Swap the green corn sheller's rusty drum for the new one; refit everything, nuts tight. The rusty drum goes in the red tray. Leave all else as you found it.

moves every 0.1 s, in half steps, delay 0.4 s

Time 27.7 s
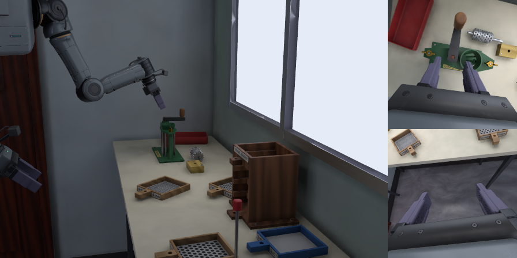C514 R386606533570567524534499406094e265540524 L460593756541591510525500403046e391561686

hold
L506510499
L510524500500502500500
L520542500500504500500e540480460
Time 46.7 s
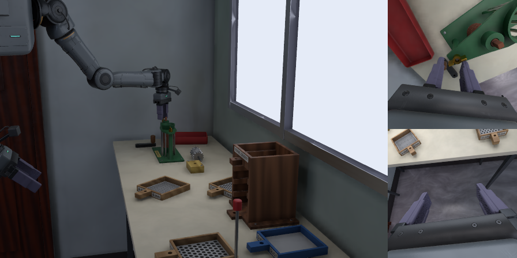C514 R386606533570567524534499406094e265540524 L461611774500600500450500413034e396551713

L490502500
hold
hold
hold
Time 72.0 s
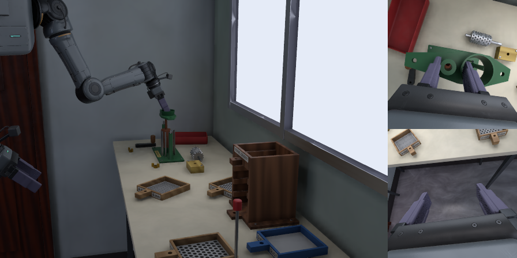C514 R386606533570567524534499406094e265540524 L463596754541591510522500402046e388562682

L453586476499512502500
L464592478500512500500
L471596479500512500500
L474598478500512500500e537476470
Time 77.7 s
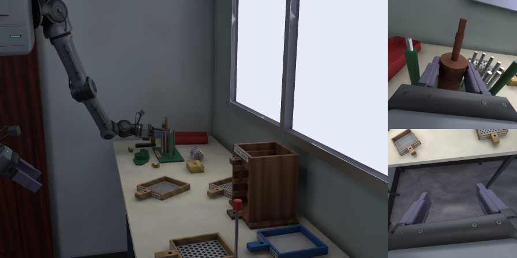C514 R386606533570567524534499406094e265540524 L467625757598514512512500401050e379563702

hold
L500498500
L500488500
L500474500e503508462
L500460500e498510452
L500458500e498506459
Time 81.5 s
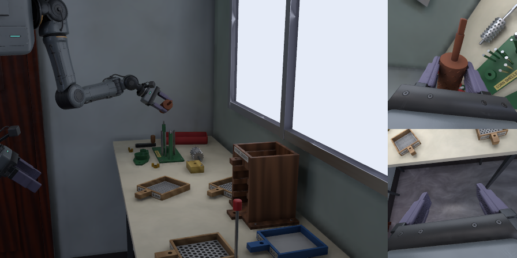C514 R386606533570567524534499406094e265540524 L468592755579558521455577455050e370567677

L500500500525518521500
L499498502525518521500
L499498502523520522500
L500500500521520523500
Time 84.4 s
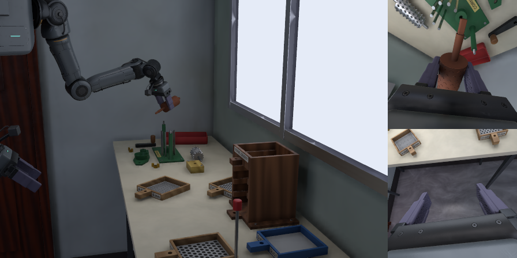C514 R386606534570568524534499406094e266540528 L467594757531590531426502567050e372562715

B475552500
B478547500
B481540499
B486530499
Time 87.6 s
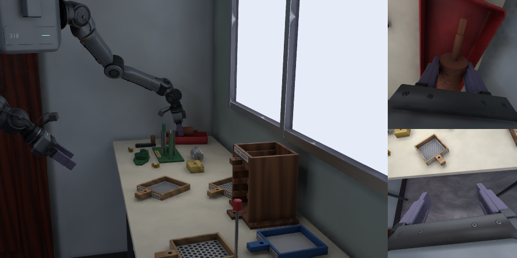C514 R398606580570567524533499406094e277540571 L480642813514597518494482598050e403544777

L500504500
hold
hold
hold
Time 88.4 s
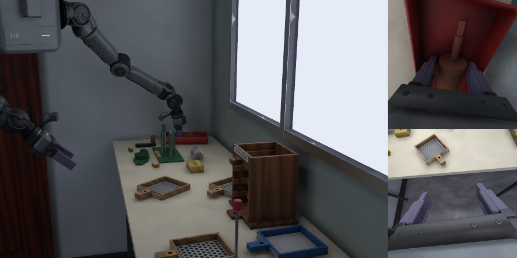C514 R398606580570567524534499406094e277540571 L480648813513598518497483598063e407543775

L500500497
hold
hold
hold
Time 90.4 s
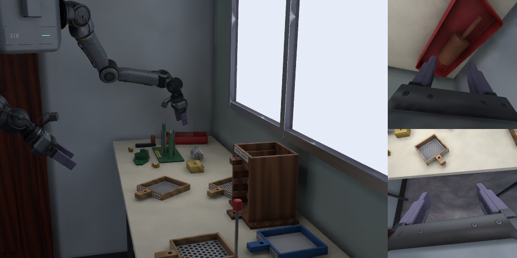C514 R398606580570567524533499406094e277540571 L484622808517596524447488584063e393552773

L509476487501464498500
L507476490503466500500
L503482492502472501500
L501488496502482501500
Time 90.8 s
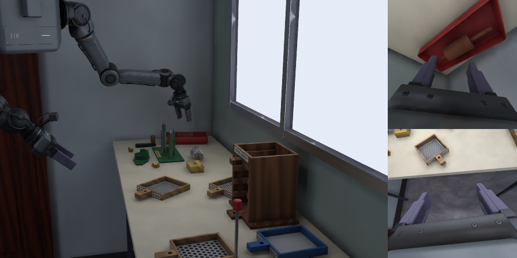C514 R398606580570567524533499406094e277540571 L486617803514595527424493565063e395554767

L501494498
hold
L500500500500500500500
hold
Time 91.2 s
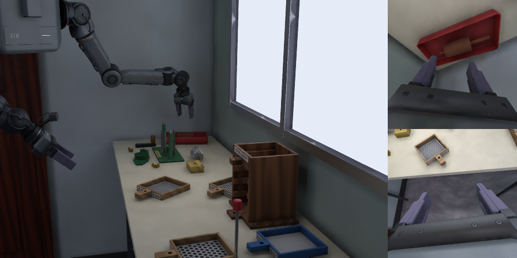C514 R398606580570567524533499406094e277540571 L488613801507595531411492546063e398555765

B501499500
B505495500
B512488500
B522480500
B530473500
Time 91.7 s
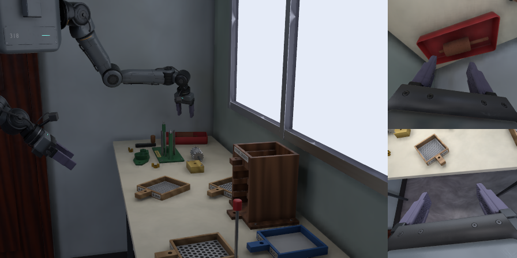C514 R398606580570567524534499406094e277540571 L488612801507595531410492544063e398555765

B537467500
B542462501
B545458501
B547457500
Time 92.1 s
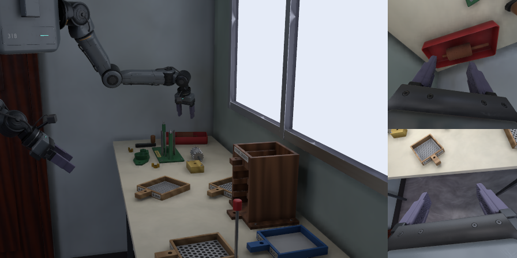C514 R399606569570567524533499406094e278540560 L489612790507595531411492544063e399555753

B546458500
B544460500
B540463501
B534469501
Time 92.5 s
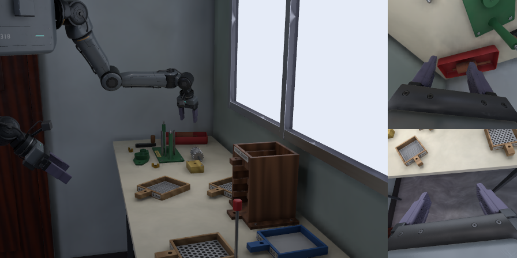C514 R403606542570567524534499406094e283540533 L493612763507595531411492544063e403555727

B526475500
B518483500
B510491500
hold
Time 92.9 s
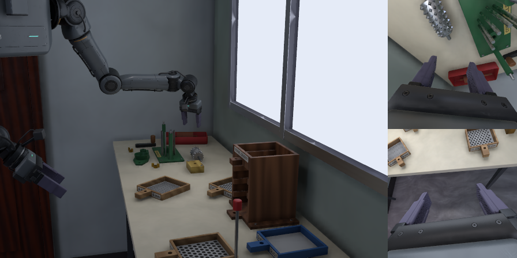C514 R407606518570567524534499406094e286540509 L497612739507595531410492544063e407555703

hold
hold
hold
hold
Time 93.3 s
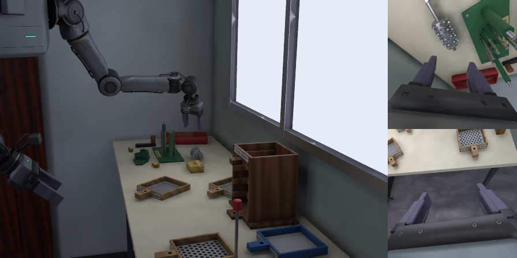C514 R408606511570567525534499406094e287540502 L498612732507595531410492544063e408555696

hold
hold
L502508494501496498500
L504518488501490496500
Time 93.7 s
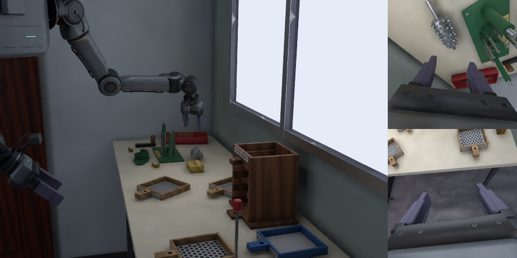C514 R408606511570567525534499406094e287540502 L498612733507595531410492544063e408555696

L507528478503482492500
L512536467504476488500
L513540462505470486500
L512540464505468486500
L512536469505470486500
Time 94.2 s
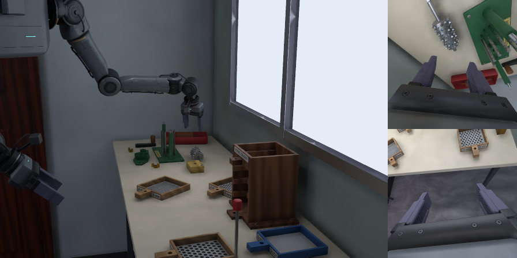C514 R408606511570567525534499406094e287540502 L498615731507594532408494539063e407555696

L511534475507470488500
L508532479510468490500
L506530482510468493500
L505528489510472493500
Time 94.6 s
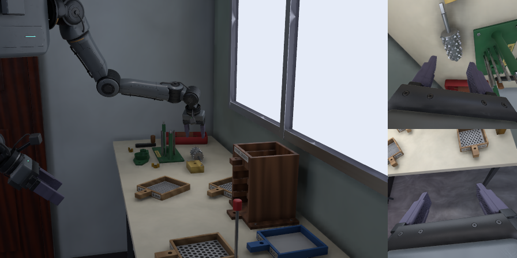C514 R408606511570567524534499406094e287540502 L501624723508592538401502517063e408555694

L504526495512476494500
L502522501508484496500
L502518504504492498500
L499512504503496500500
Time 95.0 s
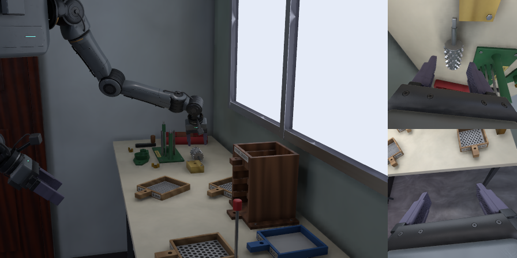C514 R408606511570567524534499406094e287540502 L502631719505589546401509493063e414554691

hold
hold
hold
L501510506
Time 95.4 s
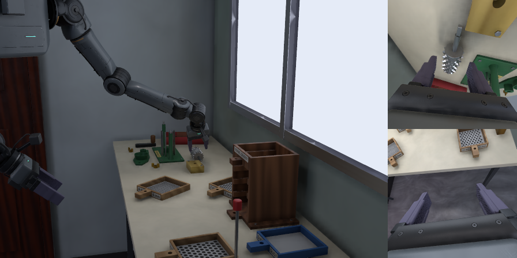C514 R408606511570567525534499406094e287540502 L503635719502586551402512483063e419553689

L499522514
L501538523500502500500
L502548528
L501540526
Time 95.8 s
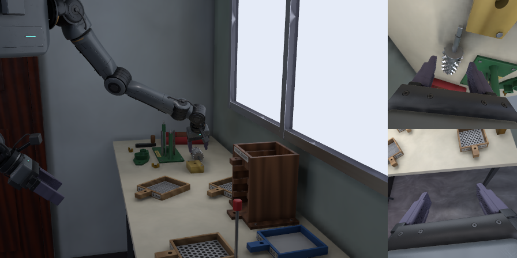C514 R408606511570567525534499406094e287540502 L503636720502586551402512483063e419552688

L501526518500500497460
L500516510500500500460
L500508503500500500460
L503500500
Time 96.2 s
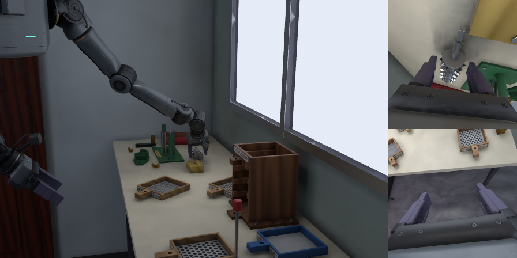C514 R408606511570567524534499406094e287540502 L503645725502586551402512484063e427549684

L497500500500500500460
L499500502500500500490
L500500500500500500490
L500500500500500500490
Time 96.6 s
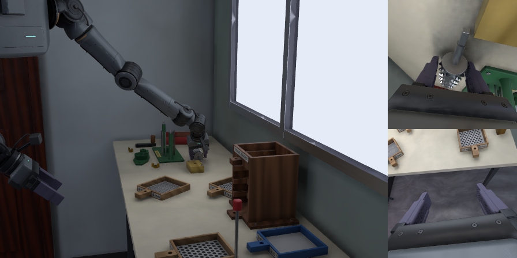C514 R408606511570567524534499406094e287540502 L503647726503586551402513484050e430547683

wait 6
L500500503
hold
hold
L500500500
hold
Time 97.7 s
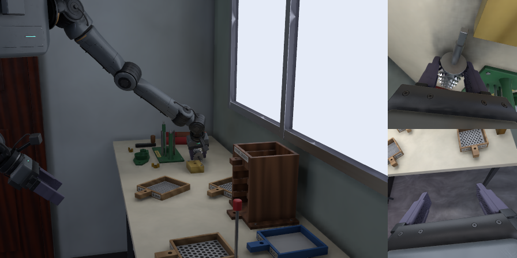C514 R408606511570567525534499406094e287540502 L503647727502586551402512484050e430547683

L500498500
L500484500
L502466501500498497500
L503454510498494489500
L501450516495488479500e435524542
L499452522493482472500
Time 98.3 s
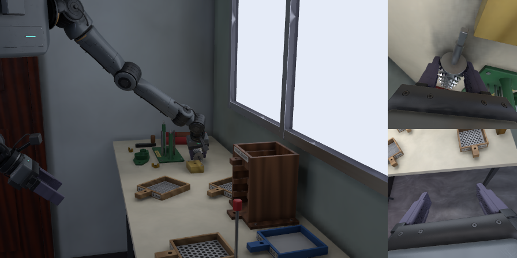C514 R408606511570567525534499406094e287540502 L503646727502586551402512484050e428548684

L500458527491482469500
L500464530489482467500
L496468532488480469500
L495468534488480469500
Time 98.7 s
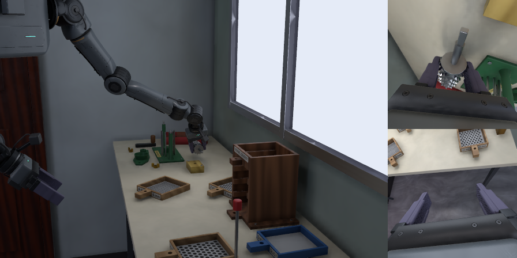C514 R408606511570567525534499406094e287540502 L503636730510587548407525475050e414553692

L492470534488480469500
L490472535487480471500
L487472535486480472500
L486472532484482471500e473516480
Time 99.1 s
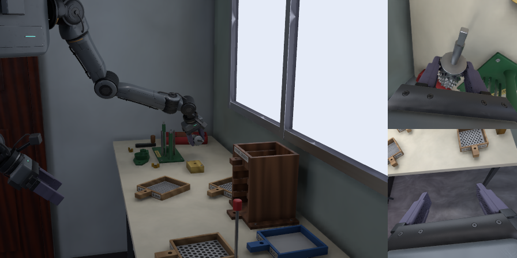C514 R408606511570567525534499406094e287540502 L502629737525587542420543458050e404558693

L484474533484482471500
L479476532483482473500
L477476528483482473500
L476476527480482473500
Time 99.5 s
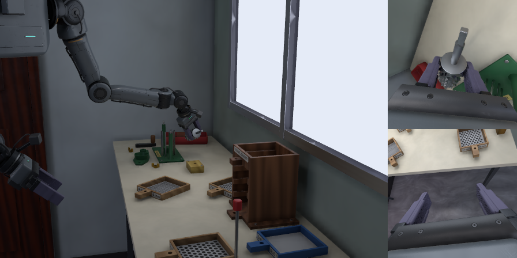C514 R408606511570567525534499406094e287540502 L500623744539585536438553442050e397562688

L473478527480482473500
L471478526480482473500
L466480522479484475500
L464482518476484475500e513500479
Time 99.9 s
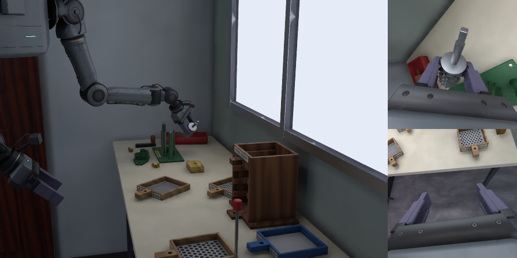C514 R408606511570567524534499406094e287540502 L494618750551580530459554426050e395565680

L463484517476484475500
L462484514476484475500
L460486510476486475500
L460490508473486476500
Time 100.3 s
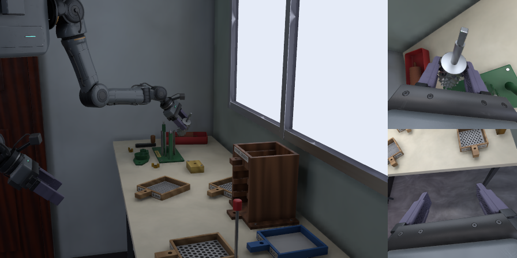C514 R408606511570567524534499406094e287540502 L487614755563574524479546414050e397565674

L458494504473488476500
L458498499473488476500
L460502498472488477500
L462512494473490480500
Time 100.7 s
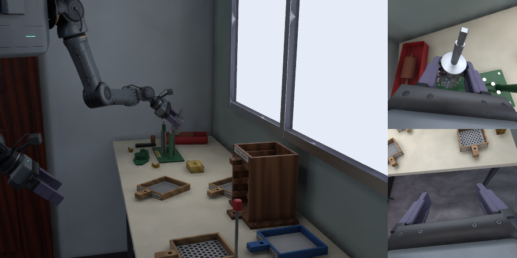C514 R408606511570567525534499406094e287540502 L478611758574565518497530405050e401564672

L466520495477492481500
L478528496485494487500
L490532497492498494500
L496520499
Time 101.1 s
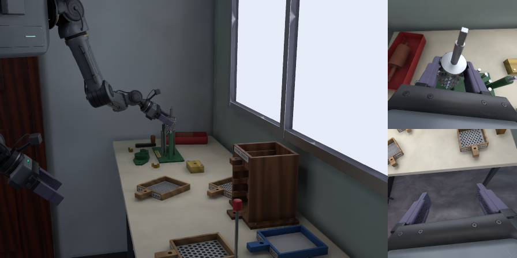C514 R408606511570567525534499406094e287540502 L469612757583554513509509401050e402564675

hold
L500498500500498500500
hold
hold
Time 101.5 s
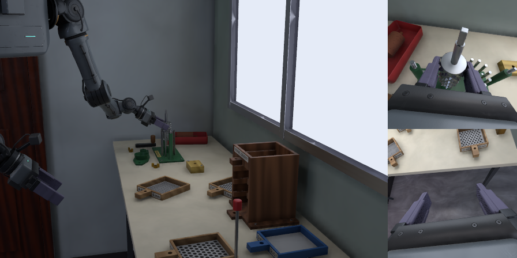C514 R408606511570567525534499406094e287540502 L466618756586550511512500401050e399564678

L503508500
L504518498503502500500
L501526498
L500528500
